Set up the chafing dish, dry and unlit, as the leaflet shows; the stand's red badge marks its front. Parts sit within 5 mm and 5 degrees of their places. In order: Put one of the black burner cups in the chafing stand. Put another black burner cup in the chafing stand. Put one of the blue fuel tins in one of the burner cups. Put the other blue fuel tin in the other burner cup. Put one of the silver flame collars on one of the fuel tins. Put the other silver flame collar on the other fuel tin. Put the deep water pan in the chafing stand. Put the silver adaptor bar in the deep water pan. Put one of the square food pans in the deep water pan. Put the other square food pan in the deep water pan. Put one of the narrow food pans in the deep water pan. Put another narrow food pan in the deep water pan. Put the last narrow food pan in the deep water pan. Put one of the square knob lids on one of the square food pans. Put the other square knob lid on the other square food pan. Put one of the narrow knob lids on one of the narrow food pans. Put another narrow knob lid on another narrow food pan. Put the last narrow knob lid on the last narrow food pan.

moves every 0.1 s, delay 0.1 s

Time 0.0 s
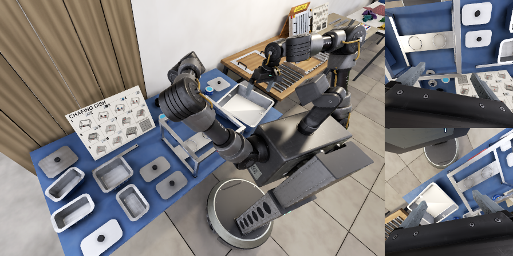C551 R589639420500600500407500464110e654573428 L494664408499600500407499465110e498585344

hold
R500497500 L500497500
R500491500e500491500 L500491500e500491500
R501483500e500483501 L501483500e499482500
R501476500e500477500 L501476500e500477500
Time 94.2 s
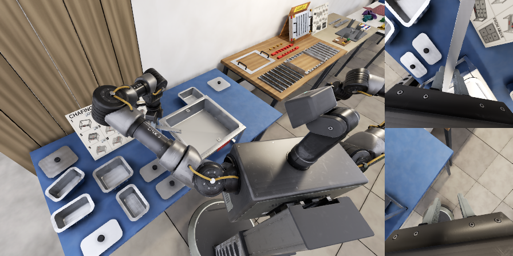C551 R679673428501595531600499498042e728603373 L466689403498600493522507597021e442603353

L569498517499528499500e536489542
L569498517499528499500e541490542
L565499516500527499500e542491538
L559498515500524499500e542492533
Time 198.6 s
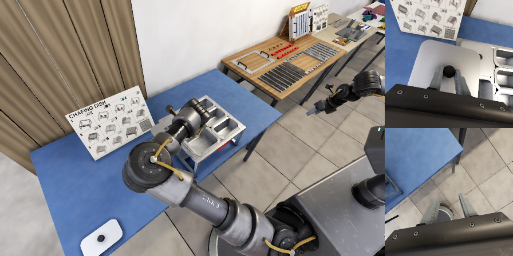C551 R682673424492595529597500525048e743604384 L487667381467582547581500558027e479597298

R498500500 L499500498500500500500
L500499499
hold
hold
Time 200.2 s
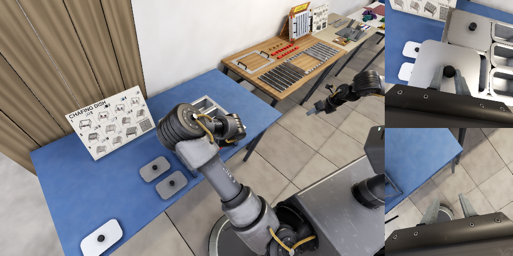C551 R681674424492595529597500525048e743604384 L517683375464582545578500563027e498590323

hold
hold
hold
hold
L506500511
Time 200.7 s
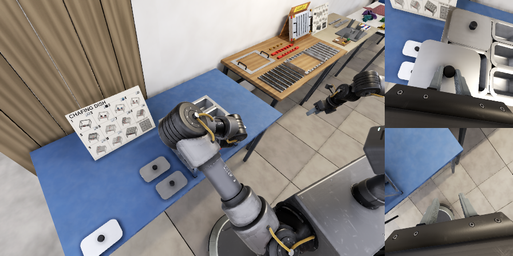C551 R681674424492595529597500525048e743604384 L517683375463582544577500564027e499590325

L511502524
L516508534
L517515536
L513519526
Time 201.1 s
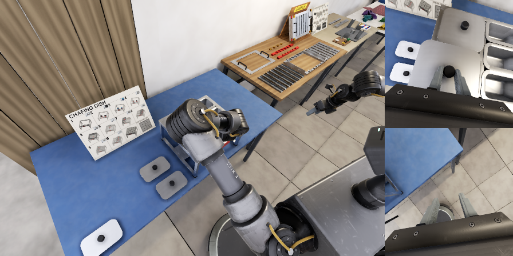C551 R681673424492595529597500525048e743604384 L522686385463582544577500564027e504592331

L507521512
L502517503501500499500
L500512499e500507503
L499506499
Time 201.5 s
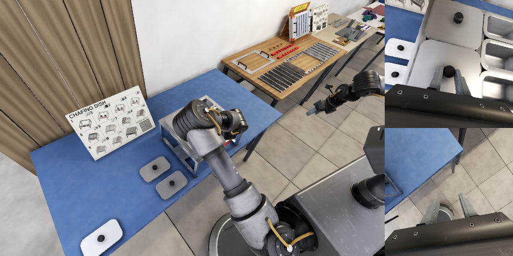C551 R681673424492595529597500525048e743604384 L524693390464582544577500564027e507600338

hold
hold
hold
L500501500499500500521
L500500500
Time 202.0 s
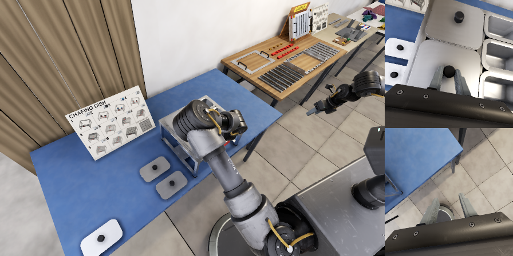C551 R681673424492595529597500525048e743604384 L524694390463582545577499564027e507600338

hold
hold
hold
hold
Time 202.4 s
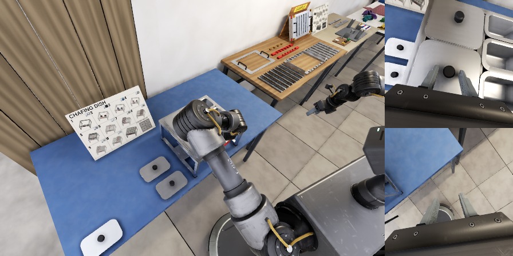C551 R681674424492595529597500525048e743604384 L524694390463582544577500564048e508600338

hold
hold
L500488499
L499477498500500500512
L494469492498498498500
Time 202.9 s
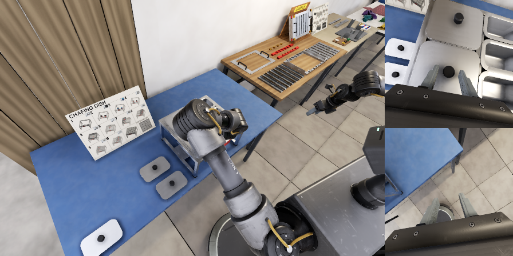C551 R681674424492595529597500525048e743604384 L524691390464582544577500564048e508599337

L487470484496495496500
L477482473492491493500
L467498462489488490500e468495465
L461510455488486487500e461505460
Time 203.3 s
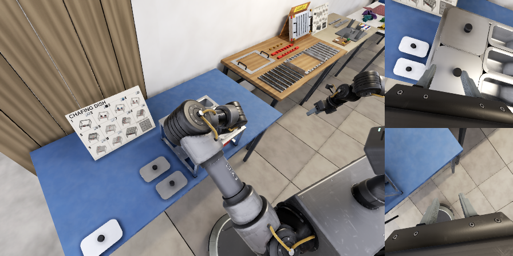C551 R681674424492595529597500525048e743604384 L518682382466588534571500571060e502591328

L458516452488484486500e457512456
L460523452489484485500e459520456
L464530456490486486500
L471542464492488488500
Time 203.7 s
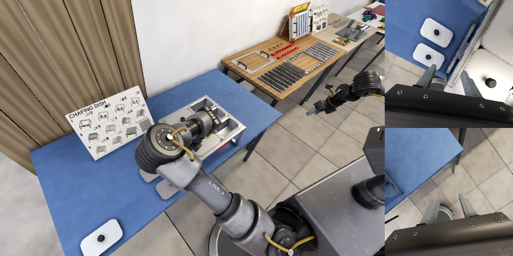C551 R681673424492595529597500525048e743604384 L501689362480597514554499584060e485595311

L478552473494491491500
L482559479496493492500
L484559482497494493500e484546489
L486556482497494494500e486548488
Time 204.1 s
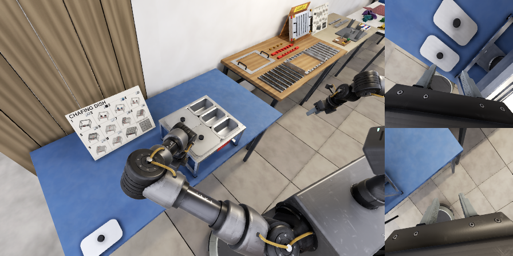C551 R681673424492595529597500525048e743604384 L492711351493600504543500590060e475611301

L487550484498495495500e489546487
L490537488499496496500e493531489
L494524492499497497500
L498512496
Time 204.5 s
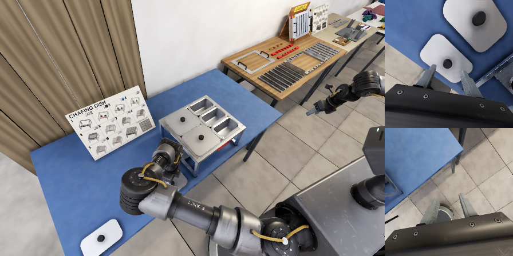C551 R681673424492595529597500525048e743604384 L487730345500600500536500593060e470628296

hold
hold
hold
hold
L500512500
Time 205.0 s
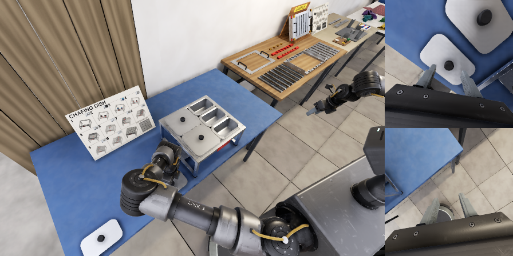C551 R681673424492595529597500525048e743604384 L487732344500600500536500593060e470630296

L501524500501500500460
L501528500500500500460
L501523501500500500460
L500513500500500500473
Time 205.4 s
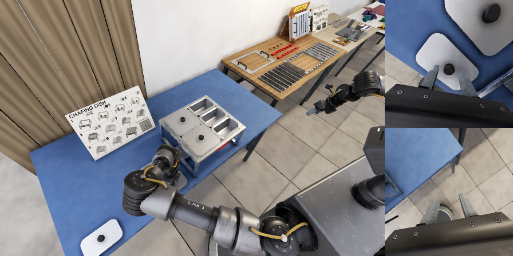C551 R681673424492595529597500525048e743604384 L487739344500600500536500593040e470635297

L500505499
L500505499
L500505499500500500500
hold
hold
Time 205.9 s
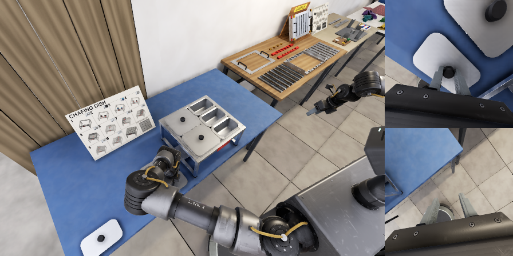C551 R681674424492595529597500525048e743604384 L487741345500600500535500593027e471636298

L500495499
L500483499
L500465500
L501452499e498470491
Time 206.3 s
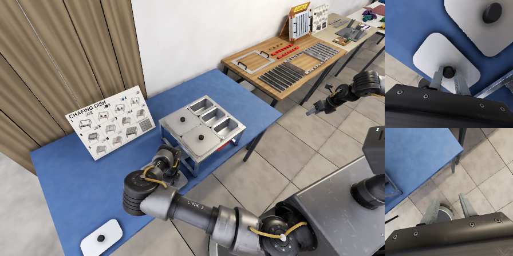C551 R681674424492595529597500525048e743604384 L487737345500600500535500593027e470635297

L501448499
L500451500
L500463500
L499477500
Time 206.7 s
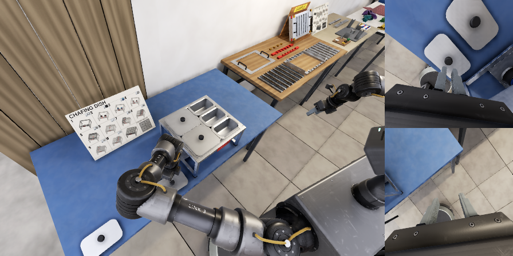C551 R681673424492595529597500525048e743604384 L487717345500600501535499593013e469624293

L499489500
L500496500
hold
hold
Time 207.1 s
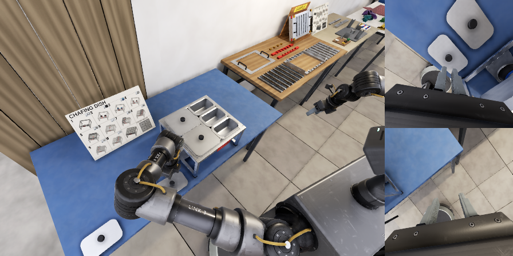C551 R681673424492595529597500525048e743604384 L487713344500600500536500593013e470620292

L500507500500501500500
L500517499500503500500
L500531499500504500500
L500540499500503500540e501520509
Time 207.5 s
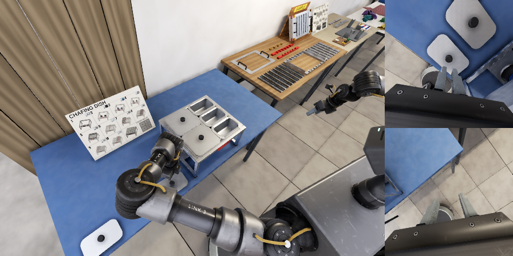C551 R681673424492595529597500525048e743604384 L487717344500600500538500592013e469622292

L501537499500502500540e502517510
L501527500500502500540
L500514500501501500530
L500505499
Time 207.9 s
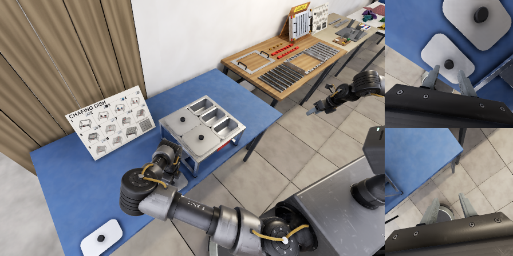C551 R681673424492595529597500525048e743604384 L488731344500600499541500591051e470629296

hold
hold
hold
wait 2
L500513500500501500500
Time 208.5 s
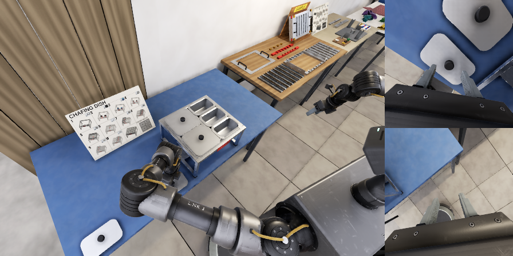C551 R681674424492595529597500525048e743604384 L488732344500600500541500591060e470630295

L500525501500501500460
L499528500499501500460
L499523501500501500460
L500514500500500500460
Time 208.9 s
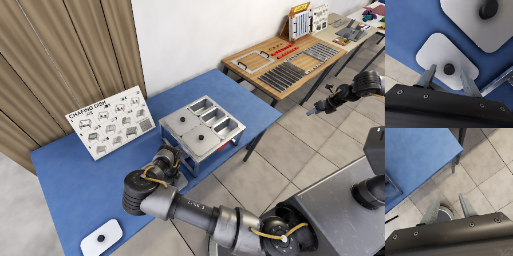C551 R681673424492595529597500525048e743604384 L487739344500600500542500591053e470635298

hold
hold
hold
hold
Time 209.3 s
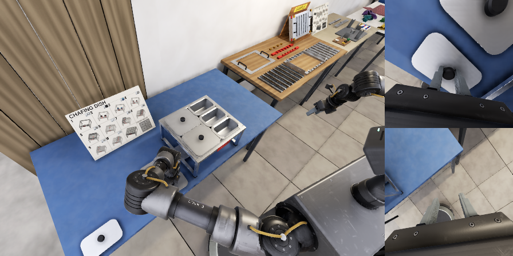C551 R681673424492595529597500525048e743604384 L488743344500600500542500591027e471637299

L500489500
L500477500
L500461500
L501452500e498471491
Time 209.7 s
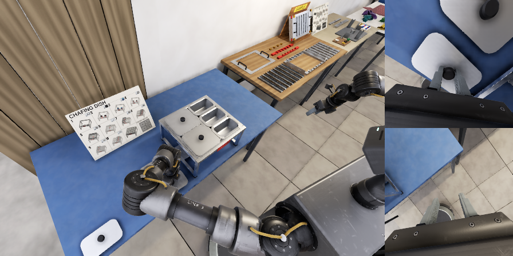C551 R681673424492595529597500525048e743604384 L487737344500600500542500591027e470634297

L501448500e499469491
L501451500e500470491
L500463499
L500475499
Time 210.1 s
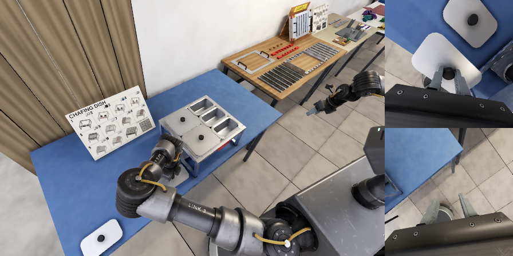C551 R681674424492595529597500525048e743604384 L488717344500600500542500591027e470623293

L500487500
hold
hold
L502488502
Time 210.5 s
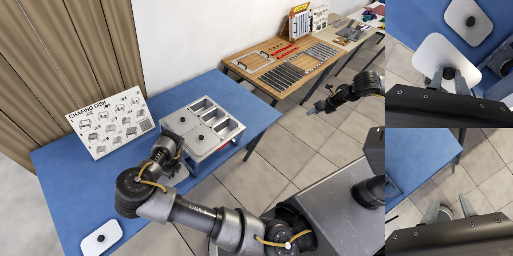C551 R681673424492595529597500525048e743604384 L488712344500600500542500591027e470619292

L506474505
L511457508e508470505
L515446511e512460507
L523444517e519453514
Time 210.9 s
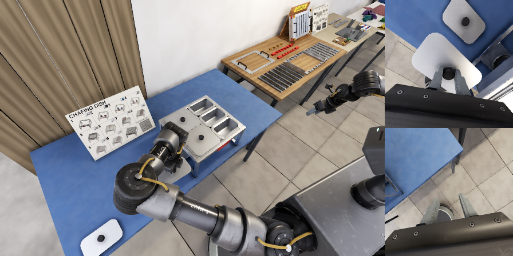C551 R681673424492595529597500525048e743604384 L490700347500600500542500591027e471613292

L531450523500499500500e524456522
L540465531e527467534
L548480538500498500500
L553492541
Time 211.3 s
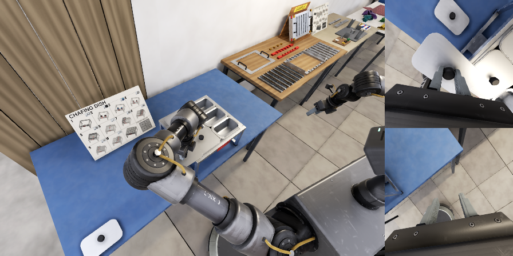C551 R681673424492595529597500525048e743604384 L504682357500600500541500591027e480596301

L554497542500498500500
L554499542e540496549
L554500541500499500500e543498547
L555500542501499500500e546500545
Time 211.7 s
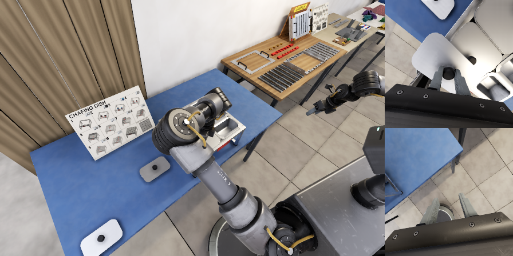C551 R681674424492595529597500525048e743604384 L526681375500600499538501592027e495593322

L555502541501498500500e548504543
L551505539e548507538
L545508535501499500500e545510532
L533508527501499500500e535509523
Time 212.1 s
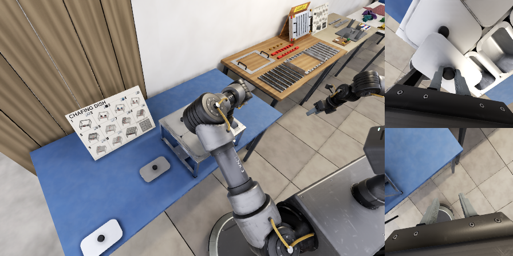C551 R681674424492595529597500525048e743604384 L548682392499600500537501593027e515594340

L522507517
L509503508
L502501502
hold
